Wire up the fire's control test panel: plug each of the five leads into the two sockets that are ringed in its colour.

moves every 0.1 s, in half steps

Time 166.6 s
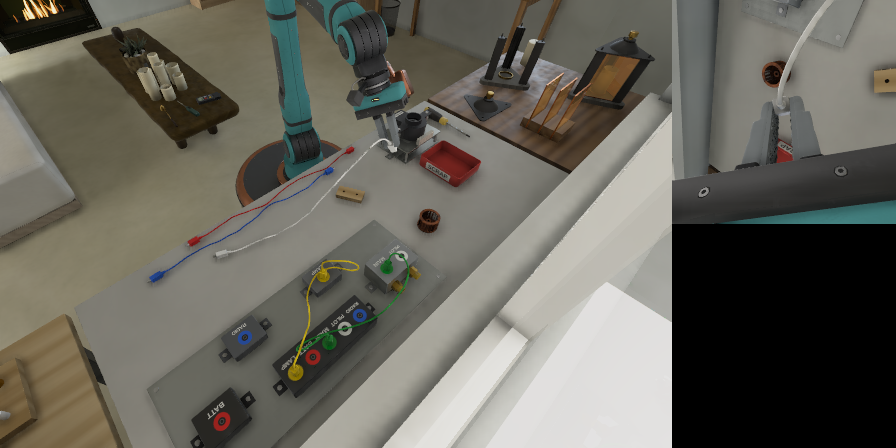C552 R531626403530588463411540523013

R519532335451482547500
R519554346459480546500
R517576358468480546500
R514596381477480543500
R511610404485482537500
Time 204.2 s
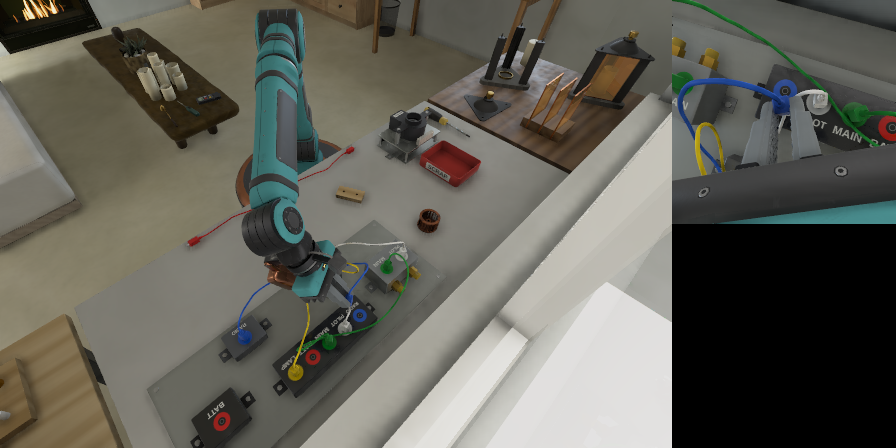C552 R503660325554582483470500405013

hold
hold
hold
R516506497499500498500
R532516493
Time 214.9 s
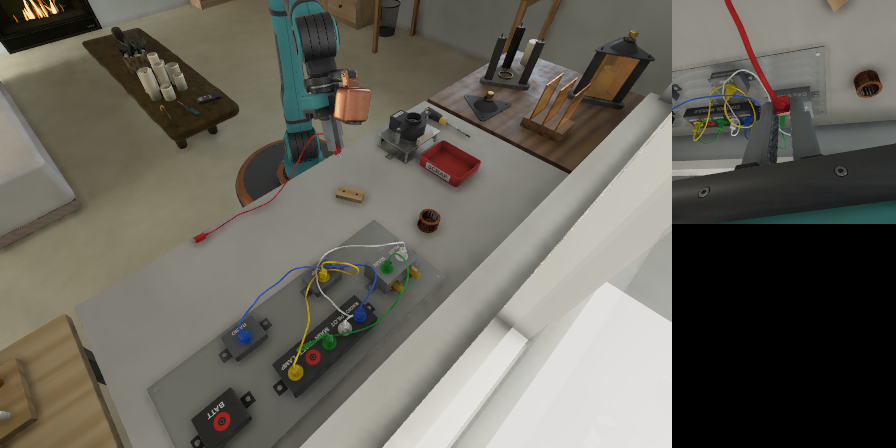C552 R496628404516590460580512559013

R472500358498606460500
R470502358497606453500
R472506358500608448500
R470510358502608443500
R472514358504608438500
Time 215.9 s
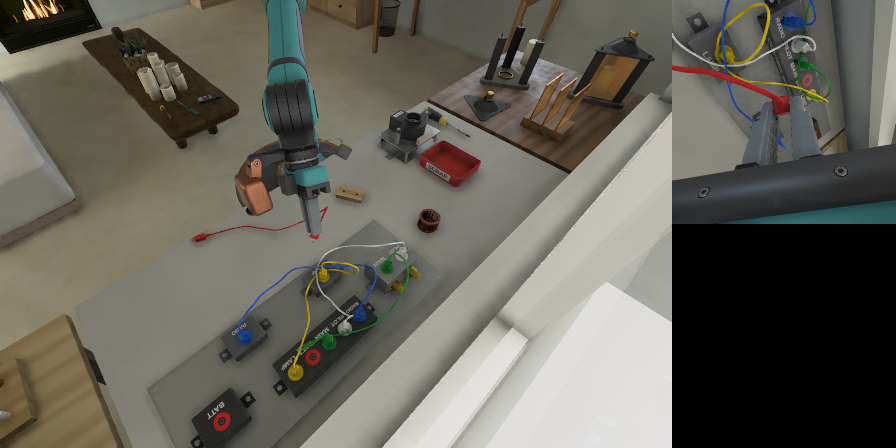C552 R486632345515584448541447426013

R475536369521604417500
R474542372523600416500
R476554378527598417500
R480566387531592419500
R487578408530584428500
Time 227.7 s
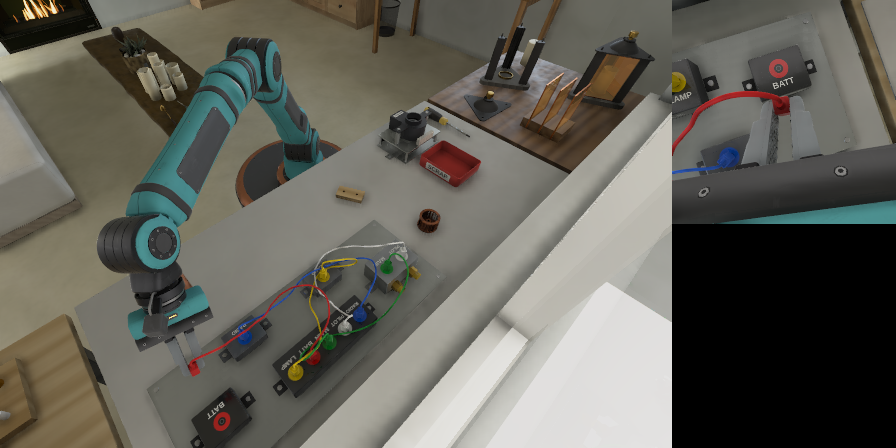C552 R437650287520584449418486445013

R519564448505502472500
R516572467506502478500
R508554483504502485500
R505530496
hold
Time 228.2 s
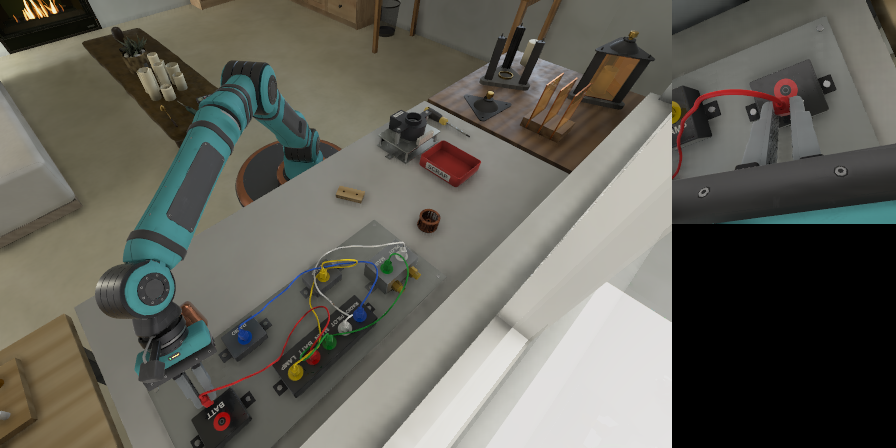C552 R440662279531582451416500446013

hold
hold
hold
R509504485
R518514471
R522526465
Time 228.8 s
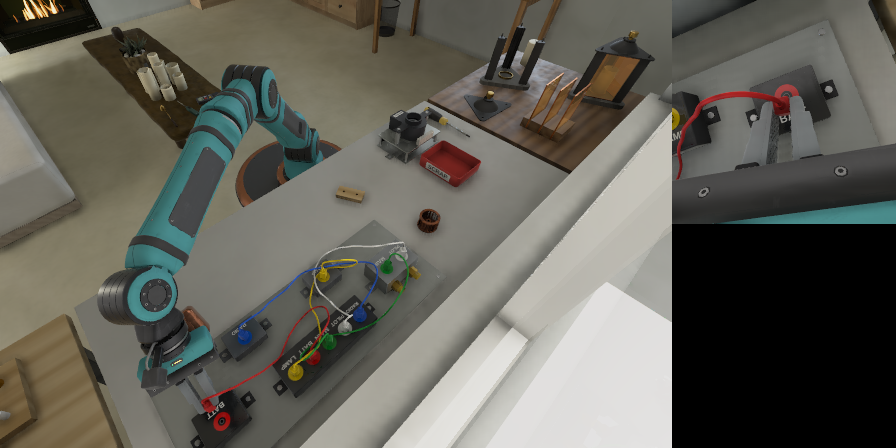C552 R441664277531582452416500446013

R518532471
R511524485
R507520495
R503520501
R502520504
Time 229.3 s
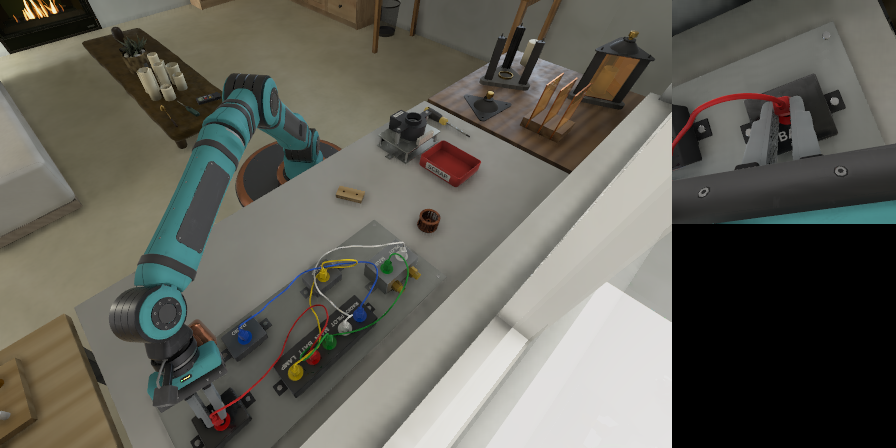C552 R443670273531582452416500446013

R499522503
R499522503
R499524503
R501524502501500502500
R500522500
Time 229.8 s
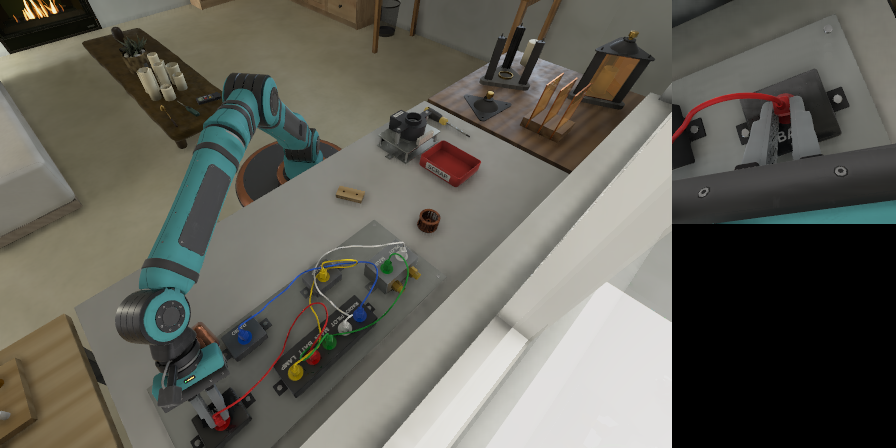C552 R443673274532581451416500446013

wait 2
R499506503
R499496503
R499494503
R499494503501500502510
R499494503500500500508
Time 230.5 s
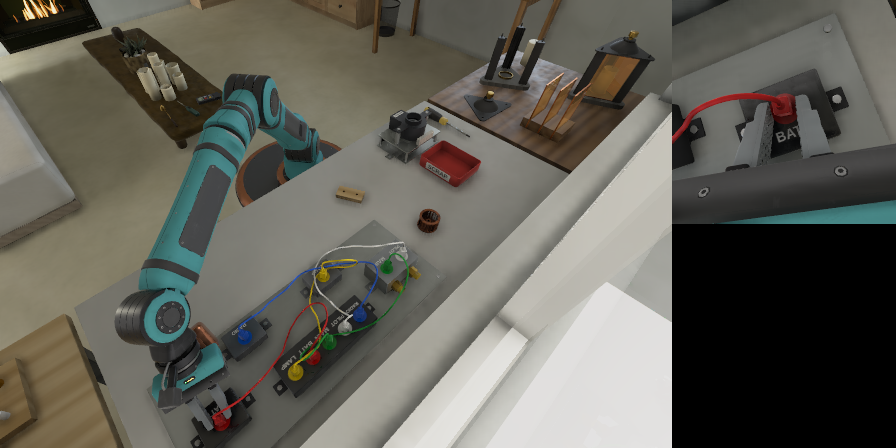C552 R443673273531582451416500446022

hold
R500494504500500500500
R500494504
R499490507498500501500
R494480511497502499500
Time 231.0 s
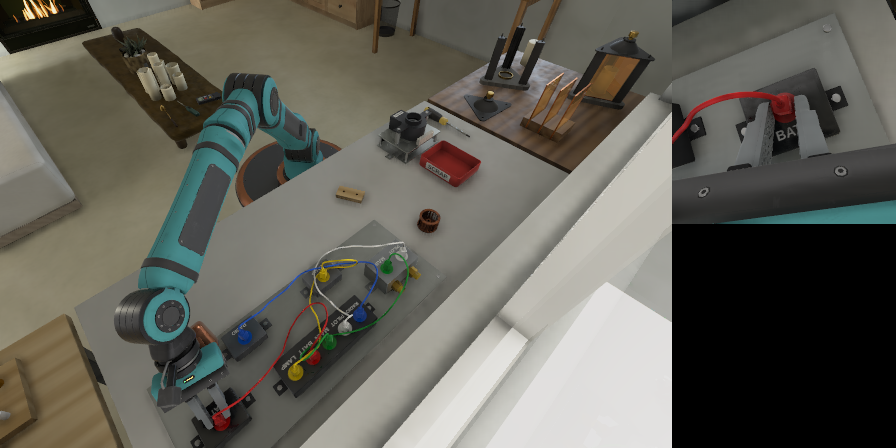C552 R443673274531582451416500446021

R487454525494502501500
R477424538492502501506
R475390554492500506500
R477370564491498510525
R490364578493492520500
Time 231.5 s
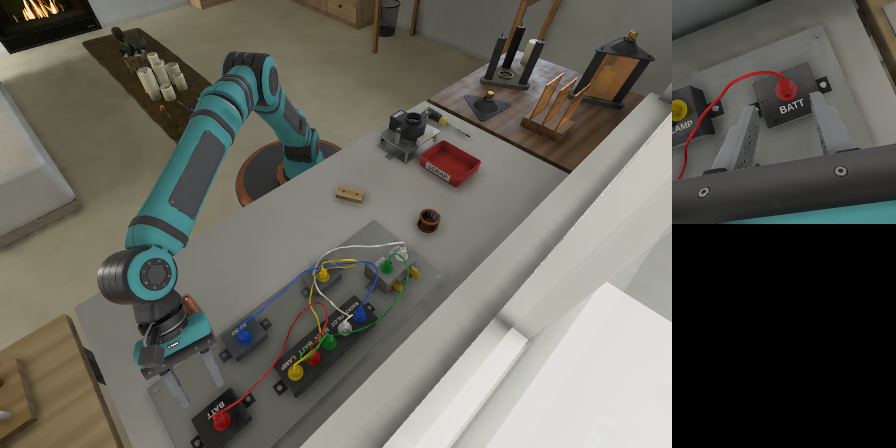C552 R439655283528580447416494446052

R503368592497488528538
R517376610502482536500
R525386624507480541534
R529392633512478543500
R530400635514478544504
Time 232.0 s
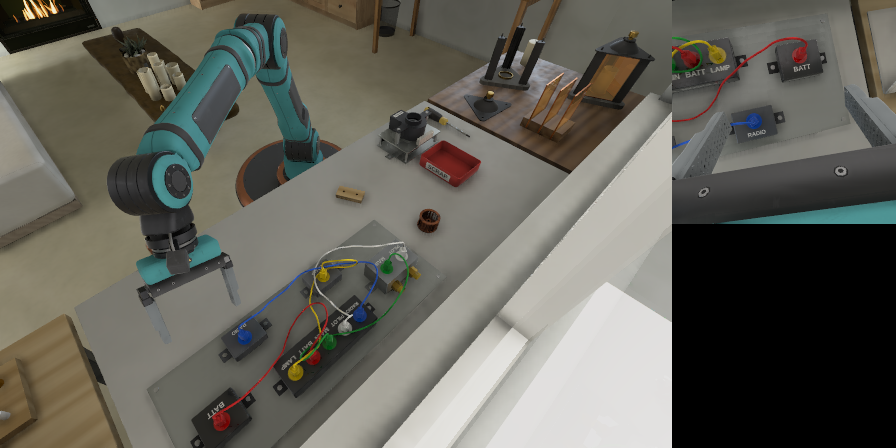C552 R443631306513587452428475435110

R526418622515480539500
R522442603515484535500
R517478571515488526500
R511504541514492518500
R506514519511496511500
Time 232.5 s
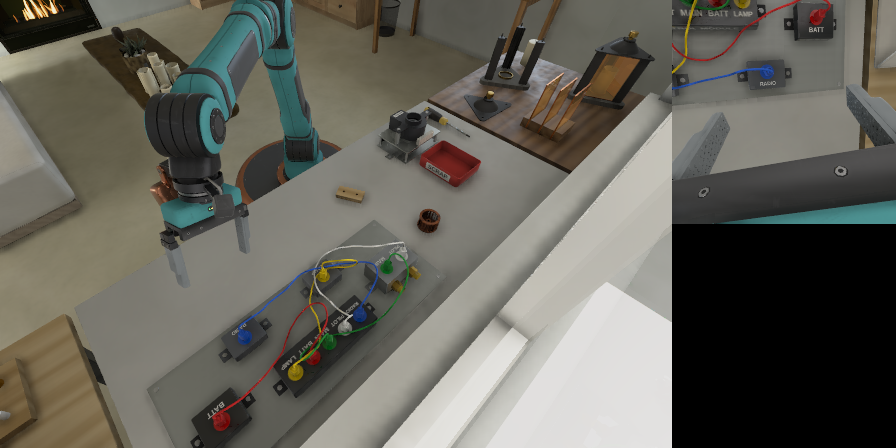C552 R446623323499592461441468426110

hold
R501500506
hold
hold
hold
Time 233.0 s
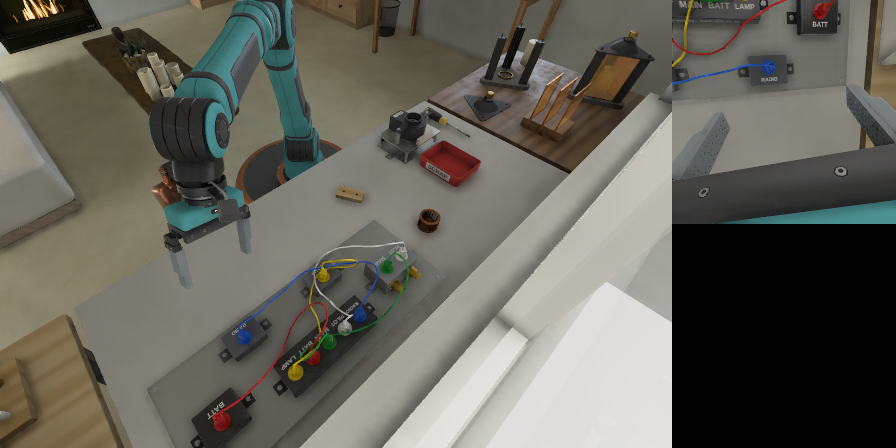C552 R446624323497593463442468425110

hold
hold
hold
hold
hold
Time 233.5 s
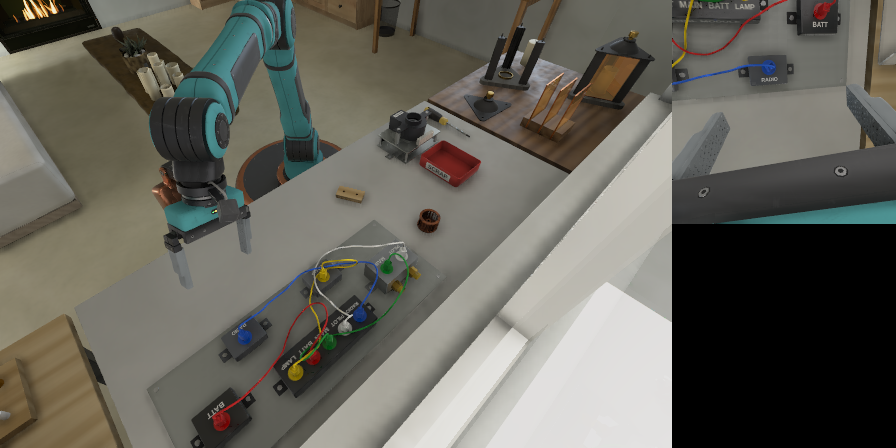C552 R446624323497593463442468425110

done
